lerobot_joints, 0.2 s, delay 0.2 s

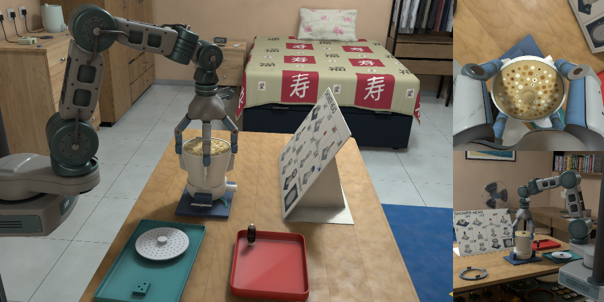R joints 14 -36 9 105 0 66 112, 546 98 169, 0 0 -100, 1 -100 0, 134, tips 0 -76 158, 77 0 159, 0 77 159, -76 0 159. Torso joints 590. Base. Camera 554 -1037 675, 4 91 -41, 100 -4 1
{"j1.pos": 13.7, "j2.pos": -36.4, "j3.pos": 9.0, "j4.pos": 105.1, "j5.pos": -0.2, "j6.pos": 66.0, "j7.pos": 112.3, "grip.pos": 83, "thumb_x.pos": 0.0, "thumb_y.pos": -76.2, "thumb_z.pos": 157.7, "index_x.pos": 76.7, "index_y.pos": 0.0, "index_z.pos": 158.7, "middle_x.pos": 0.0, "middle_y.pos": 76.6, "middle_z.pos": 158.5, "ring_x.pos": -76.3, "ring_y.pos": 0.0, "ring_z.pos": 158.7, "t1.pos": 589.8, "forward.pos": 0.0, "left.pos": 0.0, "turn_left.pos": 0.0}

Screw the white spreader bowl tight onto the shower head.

{"j1.pos": 13.3, "j2.pos": -35.9, "j3.pos": 7.9, "j4.pos": 103.7, "j5.pos": -0.3, "j6.pos": 68.5, "j7.pos": 112.8, "grip.pos": 96, "thumb_x.pos": 0.0, "thumb_y.pos": -89.1, "thumb_z.pos": 157.7, "index_x.pos": 88.7, "index_y.pos": 0.0, "index_z.pos": 158.6, "middle_x.pos": 0.0, "middle_y.pos": 88.6, "middle_z.pos": 158.4, "ring_x.pos": -88.2, "ring_y.pos": 0.0, "ring_z.pos": 158.6, "t1.pos": 590.0, "forward.pos": 0.0, "left.pos": 0.0, "turn_left.pos": 0.0}
